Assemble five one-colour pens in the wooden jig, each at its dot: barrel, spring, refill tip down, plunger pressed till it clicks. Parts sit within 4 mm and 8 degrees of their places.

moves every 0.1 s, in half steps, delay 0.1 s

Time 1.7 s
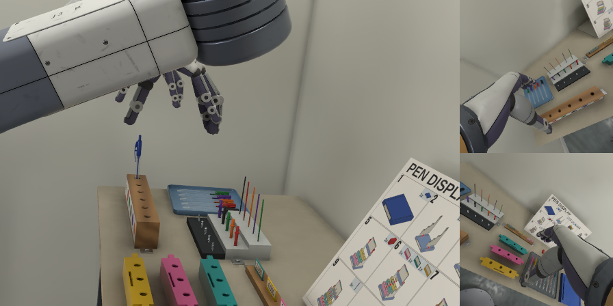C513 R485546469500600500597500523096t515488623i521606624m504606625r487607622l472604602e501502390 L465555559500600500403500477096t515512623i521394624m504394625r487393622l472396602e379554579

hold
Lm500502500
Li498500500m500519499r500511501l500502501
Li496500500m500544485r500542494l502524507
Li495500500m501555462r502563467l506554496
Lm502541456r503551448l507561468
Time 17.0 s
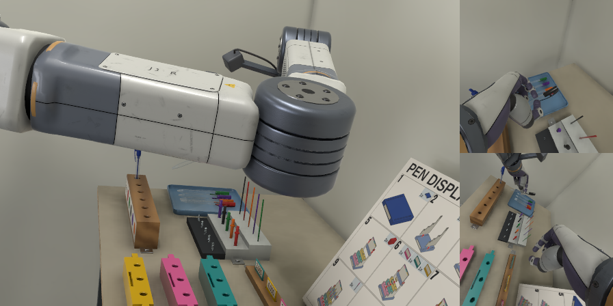C513 R527565499500600500504500600003t515534624i516560625m506544574r490540566l479539560e521532394 L496587575557582505513497401000t518463606i519444608m506455563r490458556l478458551e398552578

L454488460507502461500
L454490460509502461500e437506502
L454490460507502461500e443504499
L454490458507502459500e446508497
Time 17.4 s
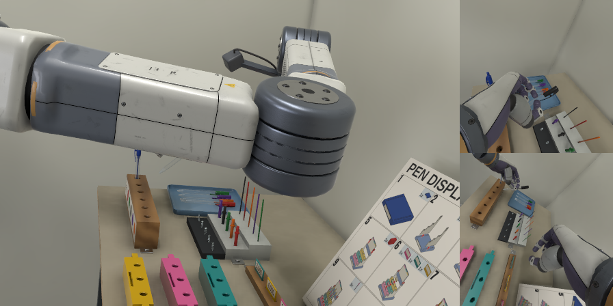C513 R527565499500600500504500600003t515534624i516560625m506544574r490540566l479539560e521532394 L489584568575566508512499401000t518463606i519444608m506455563r490457556l478458551e384555579

L456490460507502459500e447520489
L456490460507502459500e446534481
L460492463507502461500e449540477
L463496467506502466500e455538476
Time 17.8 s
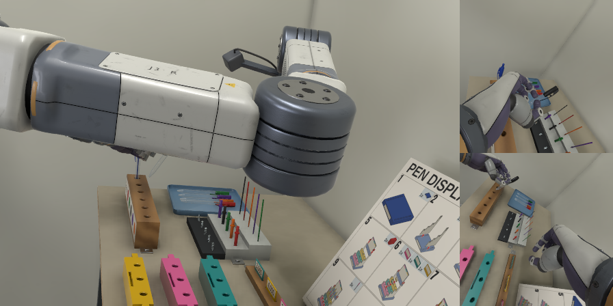C513 R527565499500600500504500600003t515534624i516560625m506544574r490540566l479539560e521532394 L479581559592539509510500400000t518463606i519444608m506455563r490457556l478458551e373558577

L470498473505502468500e455546468
L478506476503502470500e444570448
L481520481503502472500e430594420
L480530487504502476500e418602393
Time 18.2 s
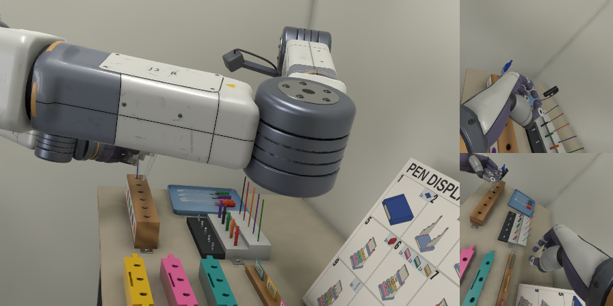C513 R527565499500600500504500600003t515534624i516560625m506544574r490540566l479539560e521532394 L474580554598518509509501400000t518463606i519444608m506455563r490457556l478458551e363568570

L481536493503500480500e421598375
L482536497503498482500e431590363
L488528500502498488500e455562391
Le479528444
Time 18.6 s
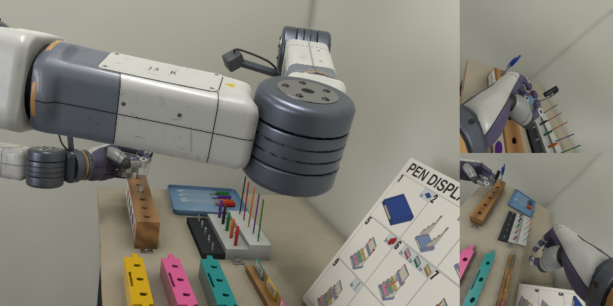C513 R527565499500600500504500600003t515534624i516560625m506544574r490540566l479539560e521532394 L471585552599506508508502400000t518463606i519444608m506455563r490457556l478458551e349587547

hold
hold
hold
hold
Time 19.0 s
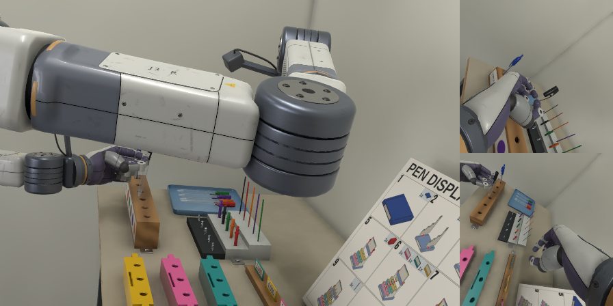C513 R527565499500600500504500600003t515534624i516560625m506544574r490540566l479539560e521532394 L470587552600504509509502400000t518463606i519444608m506455563r490457556l478458551e346591540

L508502499
L516506499e513518482
L514512500e509522471
L504518499e499518469
L496520499499500504500e494510477
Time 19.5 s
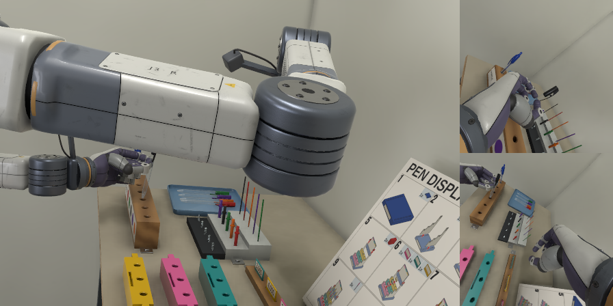C513 R527565499500600500504500600003t515534624i516560625m506544574r490540566l479539560e521532394 L473588552600503509509502400000t518463606i519444608m506455563r490457556l478458551e348594537

L494518499499500508500e493506483
L494514499498500512500e492502487
L494510499498500514500e492502488
L492510499500500514500e492500488
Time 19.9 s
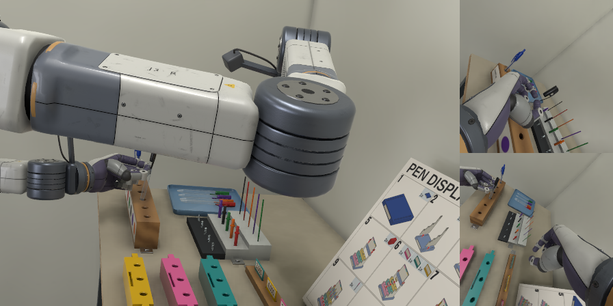C513 R527565499500600500504500600003t515534624i516560625m506544574r490540566l479539560e521532394 L472592552599508509509502400000t518463606i519444608m506455563r490457556l478458551e346595533

L492510499500500514500e494500489
L492512499500500514500e494502489
L494514501498500512500e496504485
L496522499e495510471
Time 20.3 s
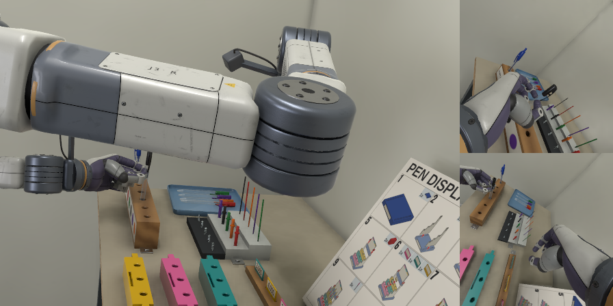C513 R527565499500600500504500600003t515534624i516560625m506544574r490540566l479539560e521532394 L470594552598518509509502400000t518464606i519444608m506455563r490457556l478458551e345595531

L498526500e497514457
L500520500e498512465
L500508500e500506486
Le500502498
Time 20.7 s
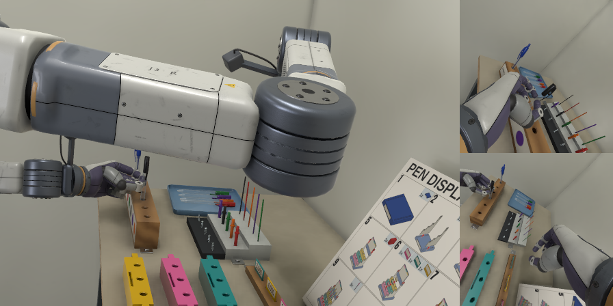C513 R527565499500600500504500600003t515534624i516560625m506544574r490540566l479539560e521532394 L470598552597521509509502400000t518464606i519444608m506455563r490457556l478458551e344597524

hold
hold
hold
Lt500497498i501503498
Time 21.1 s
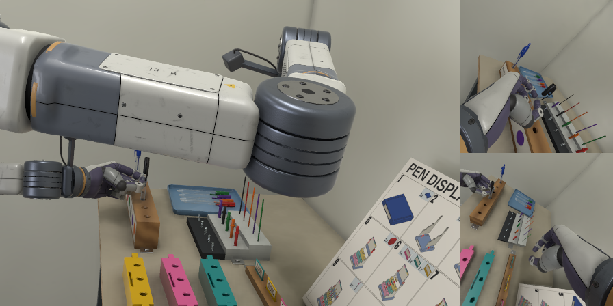C513 R527565499500600500504500600003t515534624i516560625m506544574r490540566l479539560e521532394 L470599552597521509508502400000t518464606i519444608m506455563r490457556l478458551e344598524

Lt501500500i500501500
Lt500502500i500498500
Lt500503500i499497500
hold
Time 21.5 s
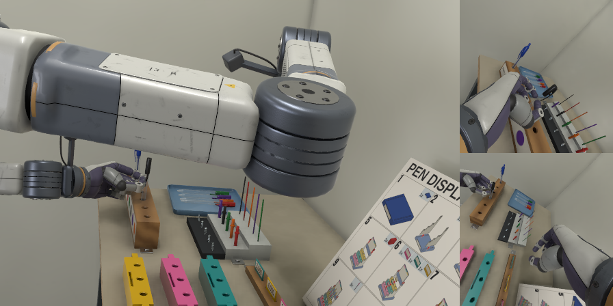C513 R527565499500600500504500600003t515534624i516560625m506544574r490540566l479539560e521532394 L470599552597521509509502400000t518465606i519444608m506455563r490457556l478458551e344598524

Lt500501500i500498500m500500501r500500501l500500501
L492500499
L478502498i500499500m500501504r500502503l500501501e476496472
L470484497m500502507r500502506l501503503e470492471
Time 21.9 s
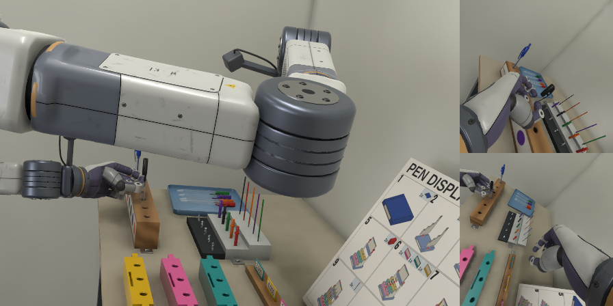C513 R527565499500600500504500600003t515534624i516560625m506544574r490540566l479539560e521532394 L469599552597521509508502400004t518466606i519440608m506455564r490458557l478458551e344598524

L474454498t499500500m500502508r500500505l500501503
L489420502500500502500m500500506r500500503l501501506
L505400509499500506500m500500502r500500502e526490563
L525408518499500516500m500500502r500500502l501501504e561496587
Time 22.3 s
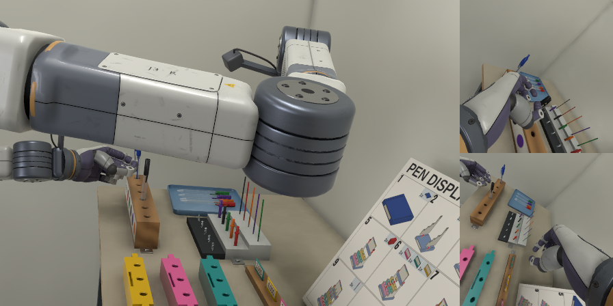C513 R527565498500600500504500600003t515534624i516560625m506544574r490540566l479539560e521532394 L465591552597521509509502400003t518467606i518440608m506457572r490459562l478460555e340596523

L544438530497498530500m500500502r500500502l500500502e594502595
L558470540496498538500r500500502l500500501e617504586
L562486543495498542500l500500501e621498575
L562494545495498542500r500500502e621492563
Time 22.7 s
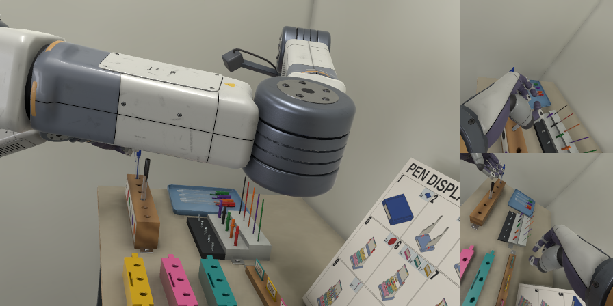C513 R527565499500600500504500600003t515534624i516560625m506544574r490540566l479539560e521532394 L473578558591540509509501400004t517467606i518440608m506457574r490459565l478461559e356596540

L560498542495498542500r500501501e617486552
L556504544497498542500e609480542
L549508545499498542500e597474536
L543514544499498542500e586472530
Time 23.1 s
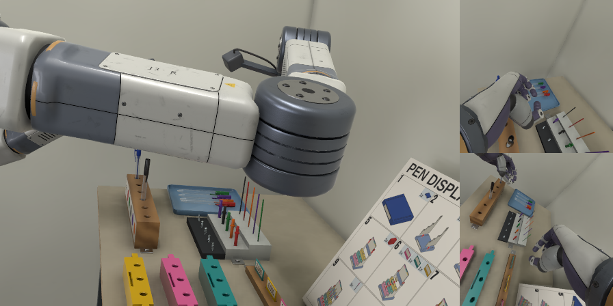C513 R527565499500600500504500600003t515534624i516560625m506544574r490540566l479539560e521532394 L484579567575565509510502401004t517467606i518440608m506457574r490460566l479461560e379593550

L539518545501498541500e577472525
L537522545501498541500e571470522
L537524545503496541500
L535524544503496541500
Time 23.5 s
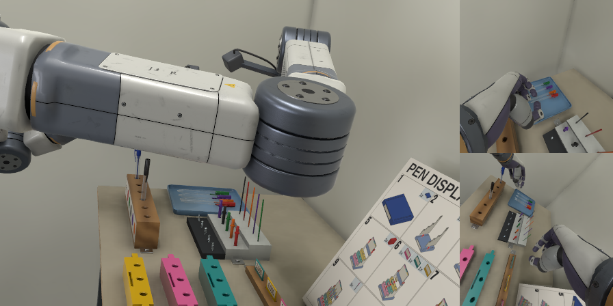C513 R527565499500600500504500600003t515534624i516560625m506544574r490540566l479539560e521532394 L491584576554584510511505401004t517467606i518440608m506457574r490460566l479461560e395587556

L535526544503496541500
L535526544501496541500
L537528545504494539500
L537530545504494539500
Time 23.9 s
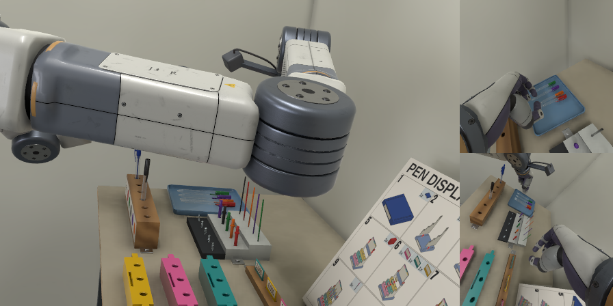C513 R527565499500600500504500600003t515534624i516560625m506544574r490540566l479539560e521532394 L498589585527595513511510401004t517467606i518440608m506457574r490460566l479461560e409581558

L536536542504494539500
L531548535502494537500
L524570526500494535500
L515574517500496526500
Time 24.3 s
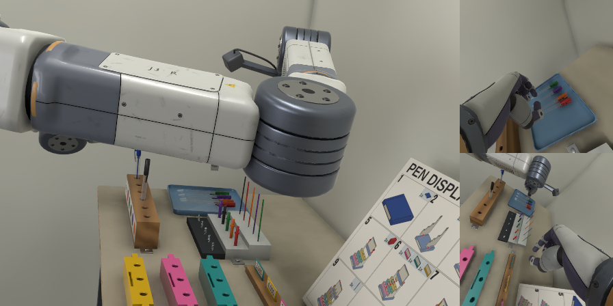C513 R527565499500600500504500600003t515534624i516560625m506544574r490540566l479539560e521532394 L503598593501599515512515402004t517467606i518440608m506457574r490460566l479461560e423573556

L507562509499498516500
L501540504501498508500
hold
L500506498
